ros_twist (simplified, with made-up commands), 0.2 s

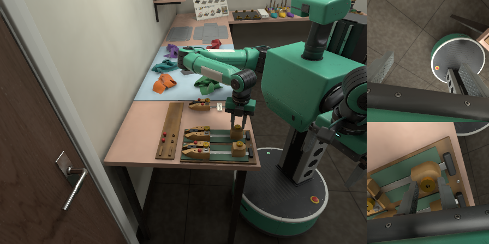R 394 26 899, 0 0 -100, -76 65 0, 32. L 398 400 1058, 0 0 -100, 0 -100 0, 110. Base. Camera 828 599 1492, -25 -74 -63, -93 37 -7

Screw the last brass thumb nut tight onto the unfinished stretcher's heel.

right_twist: {linear: {x: -0.002, y: 0.000, z: -0.006}, angular: {x: 0.00, y: -0.02, z: 1.62}}
right_gripper: {position: 0.032}
left_twist: {linear: {x: 0.000, y: 0.000, z: 0.000}, angular: {x: 0.00, y: 0.00, z: 0.00}}
left_gripper: {position: 0.110}
cmd_vel: {linear: {x: 0.000, y: 0.000}, angular: {z: 0.00}}
